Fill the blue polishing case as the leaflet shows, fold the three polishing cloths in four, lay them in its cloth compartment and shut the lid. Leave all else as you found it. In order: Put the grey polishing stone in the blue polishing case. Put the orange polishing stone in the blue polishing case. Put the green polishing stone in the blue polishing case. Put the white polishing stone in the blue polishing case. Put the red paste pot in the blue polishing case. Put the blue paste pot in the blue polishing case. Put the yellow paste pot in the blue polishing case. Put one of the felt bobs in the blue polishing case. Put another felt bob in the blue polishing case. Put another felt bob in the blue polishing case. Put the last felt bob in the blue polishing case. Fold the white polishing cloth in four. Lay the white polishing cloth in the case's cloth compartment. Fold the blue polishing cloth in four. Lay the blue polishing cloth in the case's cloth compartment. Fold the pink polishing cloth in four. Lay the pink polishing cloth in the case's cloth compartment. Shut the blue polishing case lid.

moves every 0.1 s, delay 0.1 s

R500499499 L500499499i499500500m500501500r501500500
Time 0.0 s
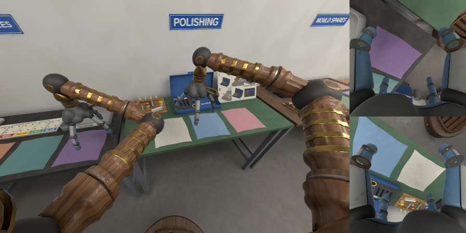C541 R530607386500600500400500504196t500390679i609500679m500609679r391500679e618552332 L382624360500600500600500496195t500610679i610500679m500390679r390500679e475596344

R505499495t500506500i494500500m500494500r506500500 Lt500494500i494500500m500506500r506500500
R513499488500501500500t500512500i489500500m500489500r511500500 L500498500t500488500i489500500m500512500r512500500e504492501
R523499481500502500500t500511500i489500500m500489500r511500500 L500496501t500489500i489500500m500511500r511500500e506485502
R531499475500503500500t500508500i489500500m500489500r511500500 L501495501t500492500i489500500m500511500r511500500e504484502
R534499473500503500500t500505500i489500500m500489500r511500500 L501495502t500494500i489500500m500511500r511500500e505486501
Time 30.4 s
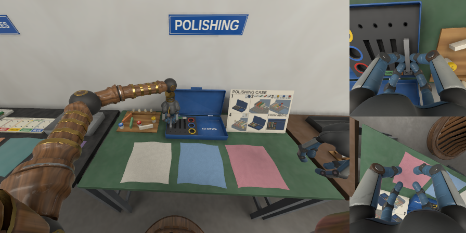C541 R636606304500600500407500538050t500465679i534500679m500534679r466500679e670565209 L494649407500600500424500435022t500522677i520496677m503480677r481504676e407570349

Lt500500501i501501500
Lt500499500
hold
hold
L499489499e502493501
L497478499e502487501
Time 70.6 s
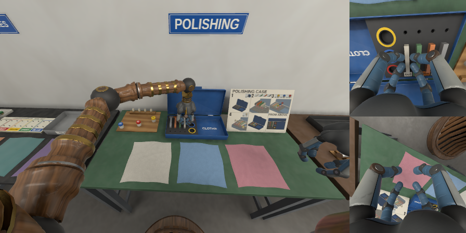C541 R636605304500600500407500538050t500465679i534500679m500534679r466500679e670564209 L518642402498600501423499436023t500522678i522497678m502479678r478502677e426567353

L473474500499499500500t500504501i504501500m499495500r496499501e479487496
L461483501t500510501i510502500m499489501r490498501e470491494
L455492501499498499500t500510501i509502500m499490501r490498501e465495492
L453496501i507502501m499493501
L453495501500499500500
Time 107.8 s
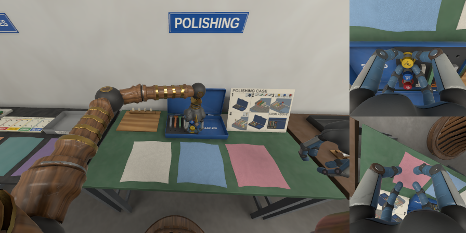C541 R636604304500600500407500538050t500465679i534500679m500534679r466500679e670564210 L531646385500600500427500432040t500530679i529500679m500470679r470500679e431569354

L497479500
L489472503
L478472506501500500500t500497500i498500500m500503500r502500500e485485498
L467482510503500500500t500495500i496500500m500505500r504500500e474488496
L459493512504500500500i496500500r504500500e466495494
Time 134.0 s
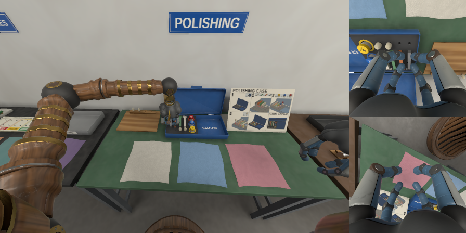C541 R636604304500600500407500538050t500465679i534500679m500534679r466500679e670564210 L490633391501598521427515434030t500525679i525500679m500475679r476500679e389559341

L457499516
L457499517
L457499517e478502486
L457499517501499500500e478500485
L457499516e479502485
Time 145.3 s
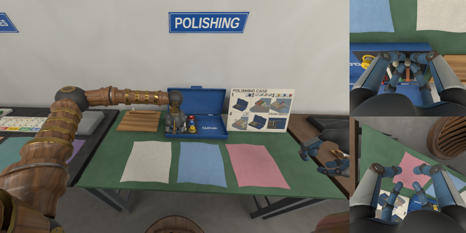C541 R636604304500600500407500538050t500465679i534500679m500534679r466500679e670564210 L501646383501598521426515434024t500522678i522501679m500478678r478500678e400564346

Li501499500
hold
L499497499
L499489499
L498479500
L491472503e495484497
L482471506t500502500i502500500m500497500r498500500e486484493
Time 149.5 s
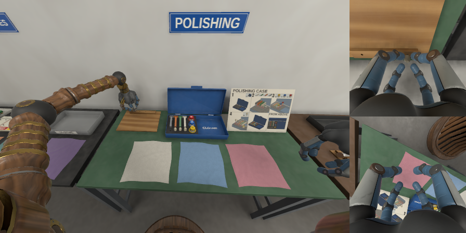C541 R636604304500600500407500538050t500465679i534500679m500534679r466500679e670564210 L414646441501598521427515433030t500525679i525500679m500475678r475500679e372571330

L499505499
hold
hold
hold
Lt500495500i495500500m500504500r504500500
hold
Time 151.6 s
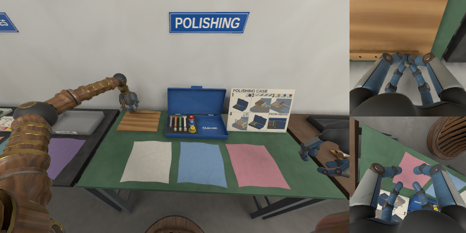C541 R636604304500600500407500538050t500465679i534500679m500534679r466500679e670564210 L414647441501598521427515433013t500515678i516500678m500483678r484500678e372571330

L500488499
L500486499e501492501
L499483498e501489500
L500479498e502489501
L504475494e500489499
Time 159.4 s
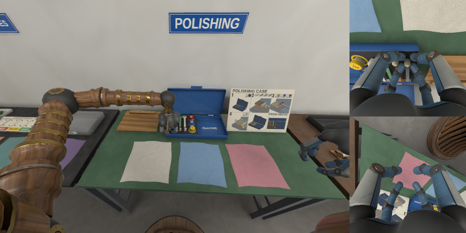C541 R636604304500600500407500538050t500465679i534500679m500534679r466500679e670564210 L493646383501598521427515434024t500522678i522500679m500479678r479500678e391564343

L499476498
L497468496500498500500e499482498
L495467492499496500500t500504500i503500500m500496500r496500500e498480497
L494476490498491500500t500510500i509500500m500490500r490500500
L494487489497486499500t500514500i514500500m500485500r485500500
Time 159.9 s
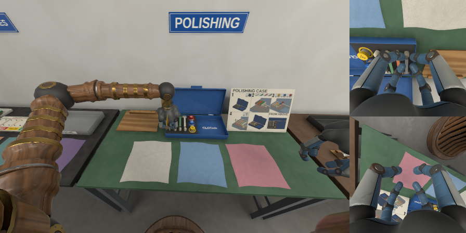C541 R636603304500600500407500538050t500465679i534500679m500534679r466500679e670564210 L491632381501598520430515430027t500524678i523500679m500477678r477500678e390555341

L492494488497484498500t500514501i515500501m500485501r485500501
L491496486497484498500
L490497484497484499500i505500500e495497497
L491497484497484499500
L491497485496484499500
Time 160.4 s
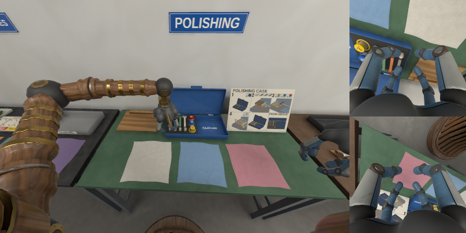C541 R636603304500600500407500538050t500465679i534500679m500534679r466500679e670564210 L487629374498599515455512412060t500540679i539500679m500461679r460500679e387554339

L491497484496484498500
L490497484497484498500
L490497485497484499500e493498496
L491497484497485499500e494497496
L491497484497484498500e493499495
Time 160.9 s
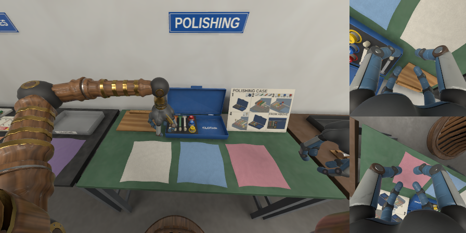C541 R636604304500600500407500538050t500465679i534500679m500534679r466500679e670564210 L483628366497600508485508402060t500540679i539500679m500460679r460500679e382554336

L490497485496484498500e491500494
L490497485496485498500
L491497486497486499500
L492497487497487499500
L494498490498490499500
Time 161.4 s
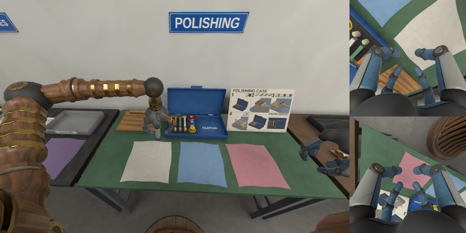C541 R636603304500600500407500538050t500465679i534500679m500534679r466500679e670564210 L478626358499600502514502401060t500540679i539500679m500460679r460500679e377554333

L495499493499493499500
L497499495499496500500
L498499498499499500500
hold
L499500499
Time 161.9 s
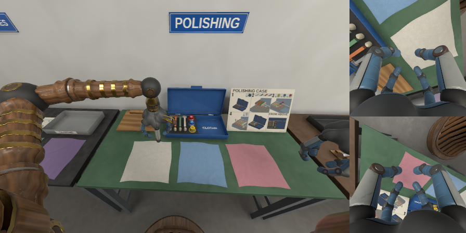C541 R636603304500600500407500538050t500465679i534500679m500534679r466500679e670564210 L477626355500600500523500403060t500540679i539500679m500460679r460500679e375554332

hold
hold
Lt500503501i506500502m500497501r495500501
Lt500520505i522500505m500480505r468500506
Lt500540505i571500499m500455505r432500500
Lt500555500i583500488m500441499r410500481
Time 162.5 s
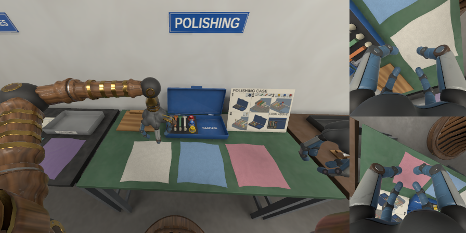C541 R636603304500600500407500538050t500465679i534500679m500534679r466500679e670564210 L477626355500600500523500403122t500571685i586500685m500429685r411500685e375554332

Lt500547495i568500480m500451494r427500472
Lt500528495
Lt500512497i516500489
Li512500492
hold
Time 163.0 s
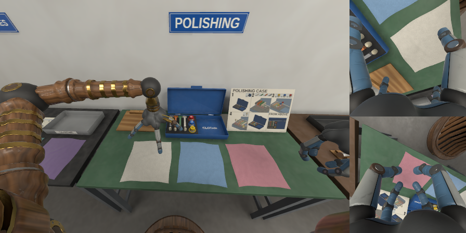C541 R636603304500600500407500538050t500465679i534500679m500534679r466500679e670564210 L477626355500600500523500403195t500610679i642500661m500391679r355500658e375554332

Rt500499500i502500500m500502500r498500500 Li507500495
Rt500488504i517500505m500513504r483500505
Rt500467506i545500507m500538507r455500507
Rt500445503i590500490m500559502r410500490
Rt500443496i589500477m500560495r411500477
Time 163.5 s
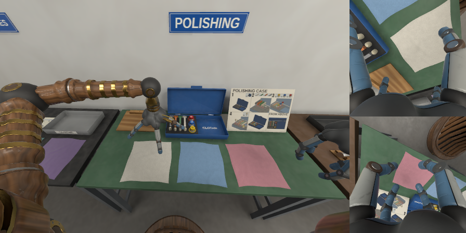C541 R636603304500600500407500538120t500430685i582500686m500570686r418500686e670564210 L477626355500600500523500403195t500610679i646500658m500391679r355500658e375554332

Ri554500479m500540493r446500479
Rt500480495i521500487r479500487
Rt500491498i505500496r495500496
Ri507500495r493500495
Rt500499500i505500496r495500496
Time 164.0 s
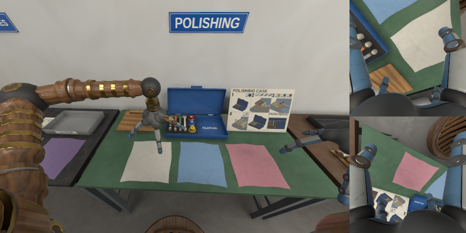C541 R636603304500600500407500538196t500388679i639500664m500609679r361500664e670564210 L477626355500600500523500403195t500610679i646500657m500391679r355500658e375554332

Rt500502500i505500495r495500495 B498505500
Ri506500495r494500495 B493515501
Ri505500496r495500496 B487528501
Ri505500496r495500496 B481540501
B477549501
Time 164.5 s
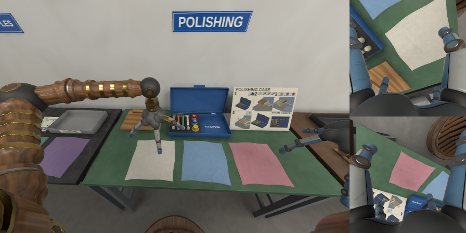C541 R635604303500600500407500538196t500390679i645500658m500610679r355500658e668563210 L475626355499600500523500403195t500610679i646500657m500391679r355500658e373554330

B476552502
Ri501500499r499500499 B476551502
B478546502
B482538501
B488527501
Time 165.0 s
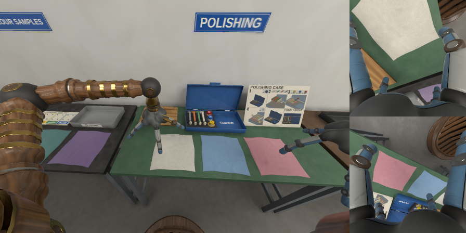C541 R637603304500600500407500538196t500391679i645500659m500610679r355500659e671564211 L477626355500600500523500403195t500610679i646500657m500391679r355500658e377554332

B494514501
hold
hold
hold
hold
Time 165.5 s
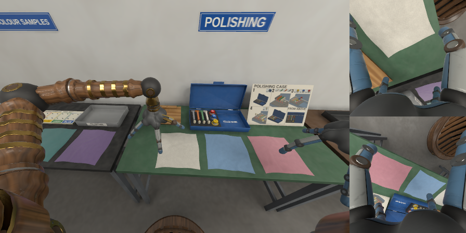C541 R636604304500600500407500538196t500390679i645500659m500610679r355500659e670564210 L476626355499600500523500403195t500610679i646500657m500391679r355500658e375554331

hold
hold
hold
hold
hold
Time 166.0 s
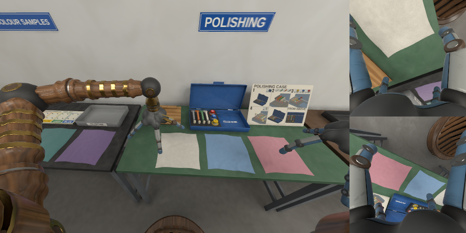C541 R636604304500600500407500538196t500390679i645500659m500610679r355500659e670564210 L477626355500600500523500403195t500610679i646500657m500391679r355500658e375554332

R497499500t500501500 Lt500499500m500501500
R489502503500503500500t500506500m500494500 L499501499t500493499m500507500
R480506508500506500500t500512500m500488500 L500504499t500488499m500512500
R471509514500509500500t500511500m500489500 L502506499t500489500m500512500
R464512517500512500500t500509500m500490500e505492534 L502507499t500491500m500512500
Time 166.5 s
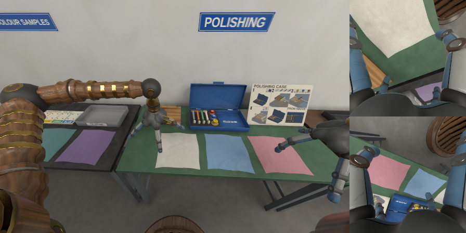C541 R628606308500600500411500546177t500402679i645500659m500598679r355500659e672563217 L477628355499600500523500403176t500598679i646500657m500403679r355500658e376555333

R462513518500512500500t500506500m500490500e505490535 L502508499t500494500m500512500
R461513518501512500500t500505500m500489500 L502508498t500495500m500512500
R461512518501513500500t500505500m500490500 L502508498t500494500m500512500
R461513518501512501500t500507500m500489500 L502508499500501499500t500493500m500512500
R461513519501512501500t500507500m500489500 L502508499t500492500m500512500
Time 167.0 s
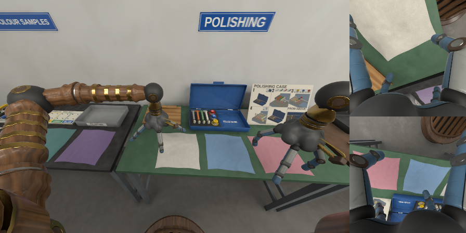C541 R608614318501600500425501566152t500412679i645500659m500583679r355500659e673558239 L479633355500600500523500403147t500588679i646500657m500421679r355500658e377558334

R461513519500512501500t500508500m500489500e496494548 L502508498t500491500m500512500
R461512518500512501500t500508500m500489500 L502508498t500491500m500512500
R461512518501512501500t500508500m500489500 L502508499t500491500m500512500
R461513518501512501500t500508500m500488500 L502508499t500492500m500512500
R462513518501512500500t500508500m500488500 L501508499501501500500t500492500m500512500
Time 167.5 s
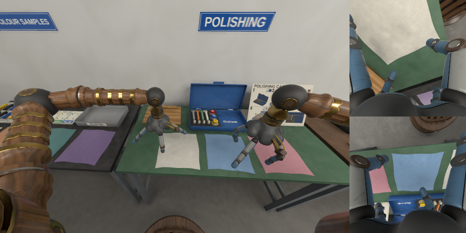C541 R586622329500600499444501583122t500425679i645500659m500566679r355500659e669556267 L481637354500600499522499403115t500574679i646500657m500439679r355500658e379561335

R462513518501512500500t500508500m500488500e483499549 L501508499t500489500m500512500
R461513518501512501500t500511500m500487500e481500547 L501509498t500488500m500512500
R461512518501512501500t500512500m500487500 L500509498t500488500m500512500
R462512519501512500500t500512500m500487500 L500508499t500488500m500506500
R461513518501512501500t500513500m500494500 L500508499t500488500m500505500
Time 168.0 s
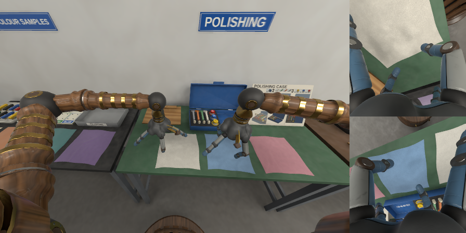C541 R565630340501600500465501594086t500442679i645500659m500547679r355500659e658556293 L482643354500600500522500402080t500556679i646500657m500456679r355500658e380564335

R461514517501512501500t500513499m500493499e473507541 L499508499t500488500m500504500e500503501
R462515515501508500500t500513499e472507539 L499508499t500488500e501504502
R462516514501504500500t500503499i501500499m500493498r499500499e471510537 L499508499t500498499i499500501m500506498r501500501e502505502
R461517512t500510496i499500501m500481493r501500501e470513535 L500509499t500499500i500501500m500501500r499500500
R462518510500500501500t500503500i502500498m500500501r498500498e470514532 L500509498t500498500m500501500
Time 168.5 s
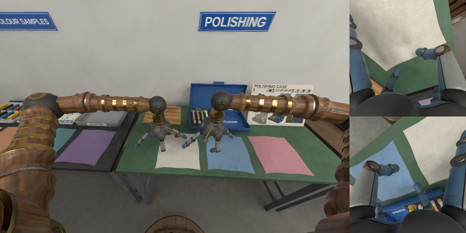C541 R544639349501600500478500598058t500457677i644500660m500534677r356500660e641560315 L482648354500600500522500402062t500544678i646500658m500462678r354500658e380566335

R469521508i502500498m500505502r498500498e475516525 L500508498t500493499i498500501m500505499r503500502
R477524505t500499502e480517518 L500506499t500499500i500499500m500499500r501500500
R488522502t500501501i503500497m500504501r497500497e491516509 L500504499t500499500i501500499r497500497
R497516500e499513502 L500503499r497500497
R501509499e502506499
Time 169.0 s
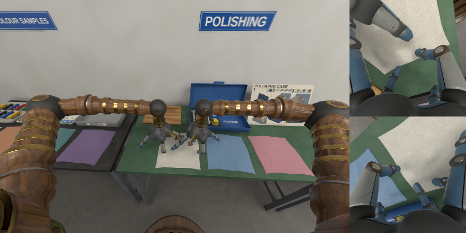C541 R534652352500600499478501598060t500460679i643500660m500539679r356500660e633568324 L482652354500600500522500402059t500540678i646500658m500461678r359500662e380568335

Lr497500497
Lr497500497
Lr497500497
hold
Lr496500497
Lr495500496
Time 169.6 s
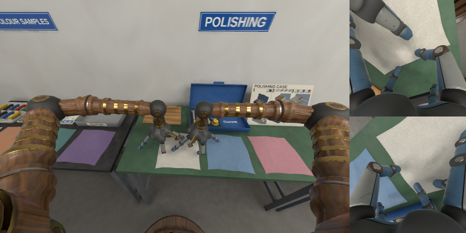C541 R534652352500600500478500598059t500460679i644500660m500539679r356500660e633568323 L482652354500600500522500402059t500539678i646500657m500461678r362500665e380568335

R500500499 L501499499r494500495
Lr495500496
Lr496500496
hold
hold
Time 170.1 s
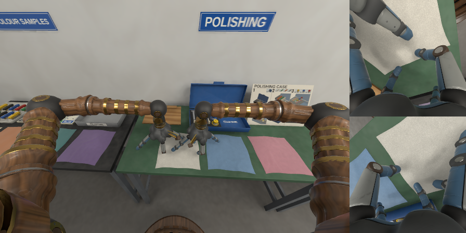C541 R534652352500600500478500598059t500460679i644500660m500539679r356500660e633568323 L482652354500600500522500402059t500539678i646500657m500461678r355500659e380568336

R500502499 L500503499
R500508499 L500509499
R500510499 L500510499
R500506499 L500506499
R500502499 L500502499
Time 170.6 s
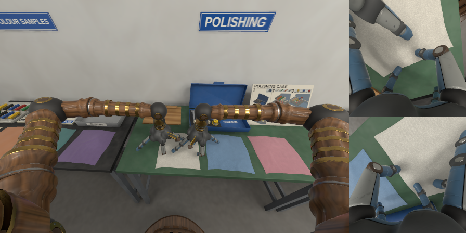C541 R534655352500600500478500598059t500460679i644500660m500539679r356500660e633570323 L482655354500600500522500402059t500539678i646500657m500461678r354500658e381571335

R500502499 L500501498
R500502499 L500502499
R500502499 L500502499
R500502499 L500502499
R500502499 L500503499
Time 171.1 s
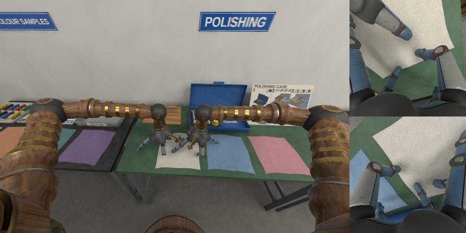C541 R534656352500600500478500598059t500461679i644500660m500539679r356500660e633571323 L482656354500600500522500402059t500539678i646500657m500461678r354500658e381572336

hold
R500502499 Lt500501501m500499501
Rt500502499i502500498m500496499r498500498 Lt500498500m500503500
Rt500509497i499500500m500486495r501500500 Lt500491496i495500505m500514495r505500504
R500502499t500515494i496500504m500478491r504500504 Lt500483493i493500506m500524490r508500506
Rt500515494i493500505m500479490r507500505 Lt500484493i492500506m500523489r508500506
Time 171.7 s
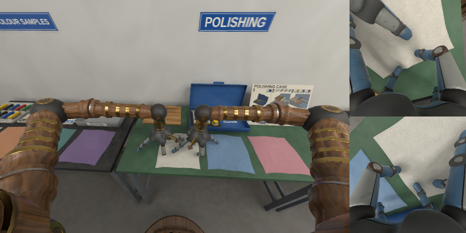C541 R534657352500600500478500598037t500470675i639500663m500527674r361500663e633571323 L482657354500600500522500402036t500529675i642500661m500474673r359500661e381572336

R500500499t500492504i505500496m500511505r495500496 L500500499t500493498i492500506m500510496r508500506
R500500498t500487506i508500493r492500493 L500500499t500515507i507500494m500480509r494500496
R500499499i508500493r492500493 L500499499r493500495
R500500499t500491504m500509503 Lr492500493
Rt500492503i504500496m500507502r496500496 Lt500510504m500492503
